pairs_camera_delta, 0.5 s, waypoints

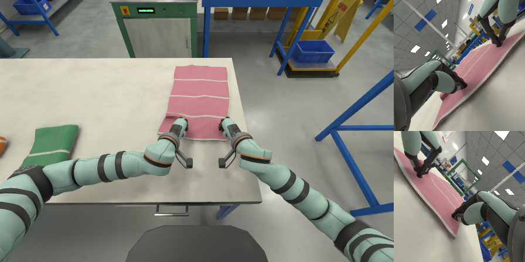R 90 -9 600, -15 5 99, -24 -97 2, 0, tips 11 40 103, 17 38 104, 4 41 105. L -42 -9 600, 14 5 99, -23 97 -1, 0, tips 10 -40 103, 17 -37 103, 4 -42 107. Base. Head 0 46. Camera 1307, 0 -56 -83

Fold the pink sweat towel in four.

R: position x=+1 y=+0 z=+1 thumb thumb_x=+4 thumb_y=+12 thumb_z=-5 index index_x=-1 index_y=-10 index_z=-5 middle middle_x=+0 middle_y=-6 middle_z=-3 | L: position x=+0 y=+0 z=+0 rotation rx=-0.1 ry=-0.1 rz=+0.1 thumb thumb_x=+4 thumb_y=-13 thumb_z=-6 index index_x=+0 index_y=+8 index_z=-4 middle middle_x=-1 middle_y=+9 middle_z=-5 | base forward=-58 left=+22 turn_left=+0.1 | head pan=+0.0 tilt=-0.1
